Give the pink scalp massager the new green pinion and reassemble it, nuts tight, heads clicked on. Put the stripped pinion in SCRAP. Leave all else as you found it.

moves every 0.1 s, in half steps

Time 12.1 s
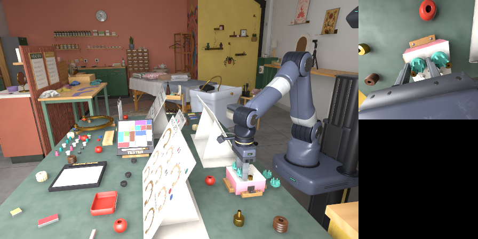C518 R557621439501600500488500599042e618520481

hold
hold
R500498502500500500460
R500498502500500500460
R501498502500500500460
R501500502500500500490
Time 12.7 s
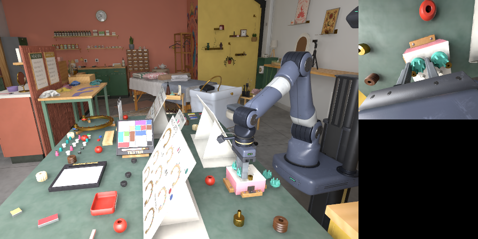C518 R557621439501600500488500599036e618520481

R502490500500500500490
R502472500500500500490
R494460492
R479452476
R464474456
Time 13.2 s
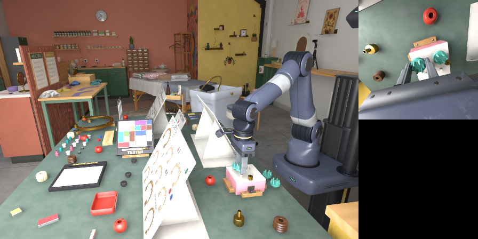C518 R555614436501600500488500599036e618520480

R446494437
R438504429
R438510427
R449530440
R468564463
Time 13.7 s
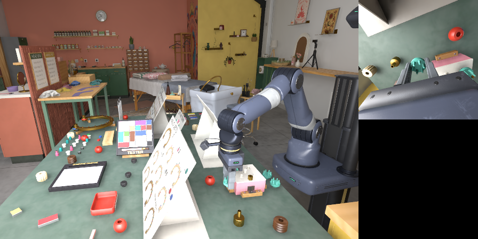C518 R538619417501600501488499599036e604534467

R485578484
R497574495
R500560500
R501542502
R501522502
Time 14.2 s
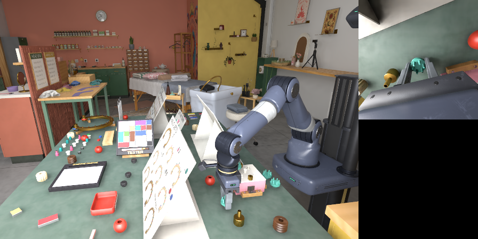C518 R537636415501600500488500599036e599541462

hold
R501500502
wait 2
R501500502500500500510
R501500502500500500506
hold
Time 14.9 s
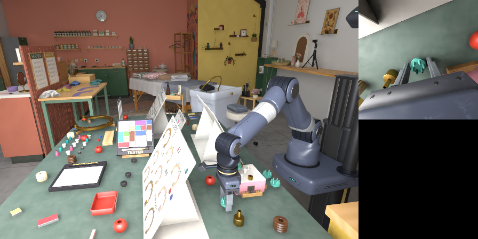C518 R537636415501600500488500599045e598542462

hold
R501482502
R501454502
R501424502
R501406502
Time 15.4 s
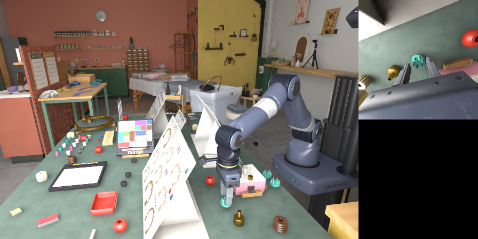C518 R537628415501600500488500599042e600539464

R509404515
R516412533
R527438554
R539474576
R545492590
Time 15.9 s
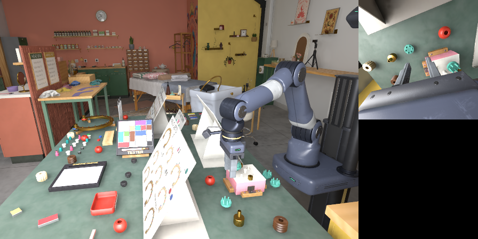C518 R543609426501600500488500599042e609527474

R548498595
R545500592
R545502592
R535518573
R519542540
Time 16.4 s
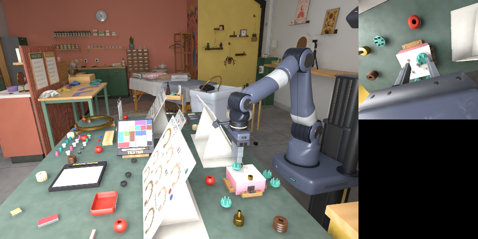C518 R554611450500600500488500599042e622516488

R507552514
R501548502
R500532500
R501514502
hold
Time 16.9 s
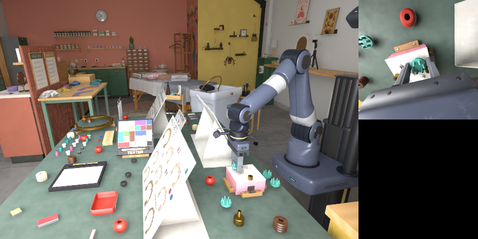C518 R555621452501600500488500599042e619518486

hold
hold
R500498500500500500460
R500498500500500500460
R502500500500498500460
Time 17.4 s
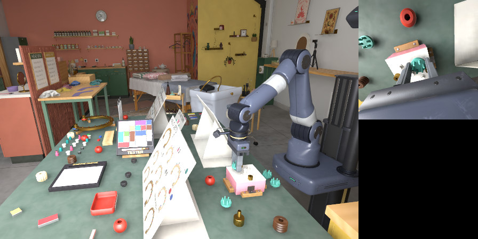C518 R555621452501600500488500599036e619518486

hold
R501490502
R501474502
R493462494
R479454478
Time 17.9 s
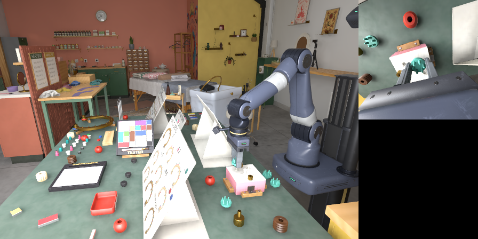C518 R554615451501600500487500599036e620517487

R462474462
R446494445
R436506434
R435514432
R448534446
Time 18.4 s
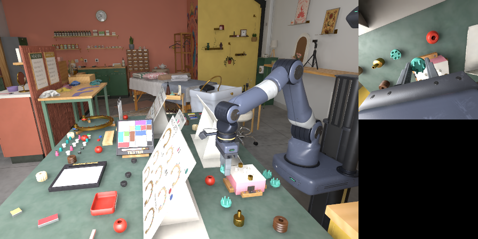C518 R540615436501600501487499599036e607527477

R469564469
R486576488
R497574497
R500556500
R501540502
